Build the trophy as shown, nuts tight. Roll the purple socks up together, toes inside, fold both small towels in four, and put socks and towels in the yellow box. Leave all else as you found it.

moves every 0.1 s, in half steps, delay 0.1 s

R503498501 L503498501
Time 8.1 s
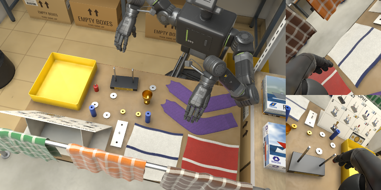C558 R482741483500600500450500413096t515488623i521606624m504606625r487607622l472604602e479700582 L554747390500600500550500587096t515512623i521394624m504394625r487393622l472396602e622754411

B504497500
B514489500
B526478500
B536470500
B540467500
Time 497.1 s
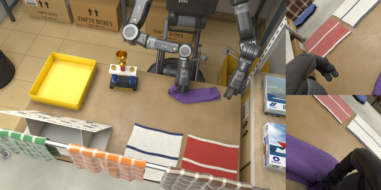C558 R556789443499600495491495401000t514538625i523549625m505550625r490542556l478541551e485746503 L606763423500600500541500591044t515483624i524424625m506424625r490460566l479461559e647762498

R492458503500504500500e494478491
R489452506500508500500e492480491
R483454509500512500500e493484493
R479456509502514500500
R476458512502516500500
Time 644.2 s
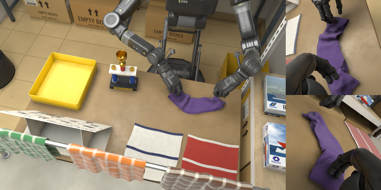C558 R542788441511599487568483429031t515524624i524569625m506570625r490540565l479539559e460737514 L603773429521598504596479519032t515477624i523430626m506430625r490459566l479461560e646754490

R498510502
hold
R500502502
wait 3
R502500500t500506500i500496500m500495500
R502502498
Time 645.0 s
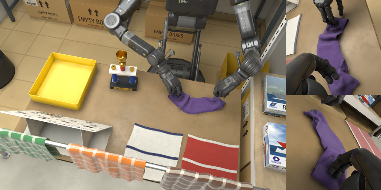C558 R542790441512598487568483429031t515524624i524570625m506570625r490540565l479539559e461738515 L603773429521598504596479519032t515477624i523430626m506430625r490459566l479461560e646754490

R504502497500500498500i500496500m500495500
Rt500505500i500496500m500495500
R502500500t500504500i500496500m500495500
R504502499498500498500t500504500i500496500m500495500
R504502499t500505500i500495500m500494500
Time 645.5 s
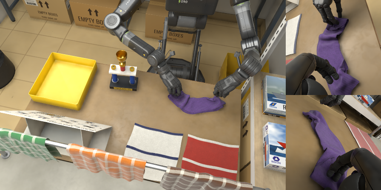C558 R543791440513598487568482429017t515532625i524564625m506563626r490540565l479539559e461739514 L603773429521598504596479519032t515477624i523430626m506430625r490459566l479461560e646754490

R504502499500500500500i500495500m500494500
R504500499502500502500t500505500i500495500m500494500
R504502499503500504500t500505500i500495500m500494500
R502502500t500505500i500495500m500494500
R500502502502500502500t500506500i500494500m500494500
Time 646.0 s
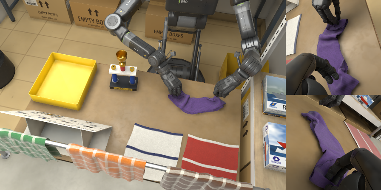C558 R544790439513598486568481429004t515537625i524557626m507556626r490540565l479539559e462739513 L603773429521598504596479519032t515477624i523430626m506430625r490459566l479461560e646754490

Rt500507499i499494500m500493499
Rt500508499i499493499m500498499
Rt500509497i499495498m499494497
Rt502522492i497489496m498488494r500500498l500500499
Rt503533484i495485493m498483491r500500497l500500497
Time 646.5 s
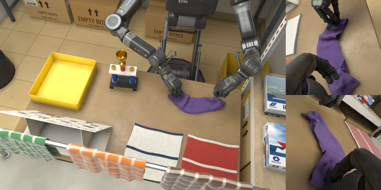C558 R544790439512598487568482429000t515539626i524552626m507553626r490540565l479539559e463739513 L603773429521598504596479519032t515477624i523430626m506430625r490459566l479461560e646754490

Rt504537481i495484492m498482489
Rt505537482m498482490r500500497l501500497
Rr500500497
Rm498482490l501501498
Rr500501497l500500498
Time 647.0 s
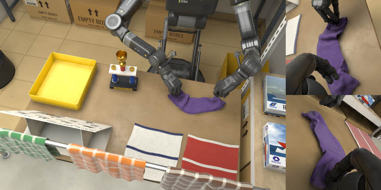C558 R544790439512598487568482429000t514542625i523549625m507551626r490540561l479539555e463739513 L603773429521598504596479519032t515477624i523430626m506430625r490459566l479461560e646754490

Rl500500498
R497502505505500503500r500501497l500500498
R495498505509500509500l500501498
R491494509514500514500r500501498
R490492514517500518500l500501499
R483492521514500514500r499501499l500501499
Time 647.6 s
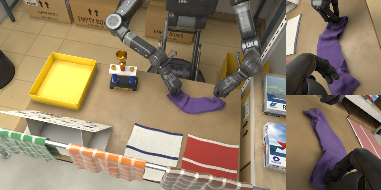C558 R543790440507599493568489428000t514542625i523549625m507551626r490542557l479541552e463737511 L603773429521598504596479519032t515477624i523430626m506430625r490459566l479461560e646754490

R476494526510500511500r499501499
R469496531508500509500
R469496533507500507500e478482514
R469496533507500507500
R471496531507500507500
